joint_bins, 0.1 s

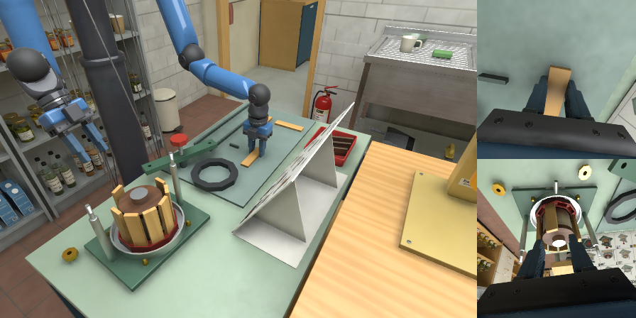R joints 3 3 120 15 -97 -26, 519 -182 1034, 43 23 -87, -48 88 0, 42. L joints 15 16 70 0 -86 -81, 514 333 822, 0 0 -100, 92 40 0, 31. Torso joints 781. Base. Camera 1174 -204 1420, -66 45 -60, 57 82 -1

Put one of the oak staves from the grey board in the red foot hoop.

125 131 125 131 124 130 113 128 127 135 128 123 128 54 128 128 128 128
